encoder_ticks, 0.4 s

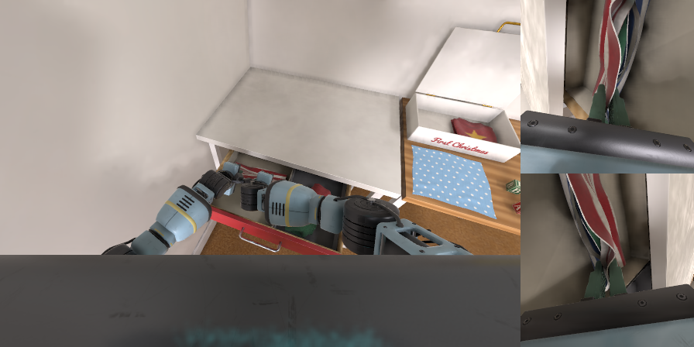R joints 67 -1 -92 56 6 -72 15, 567 -32 69, 67 -27 -69, 64 -26 72, 8. L joints 45 10 -40 66 12 -37 -74, 610 86 69, 67 -27 -69, -64 26 -72, 7. Torso joints 469. Base. Head 0 55. Camera 144 0 737, 57 0 -82, 0 -100 0
2811,2038,997,2684,2112,1225,2218,8,2555,2157,1588,2803,2185,1627,1207,7,469,0,0,2048,2048,2673

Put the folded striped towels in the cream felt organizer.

2805,2041,1011,2693,2142,1228,2199,7,2559,2162,1580,2808,2205,1583,1201,0,469,0,0,2048,2048,2672
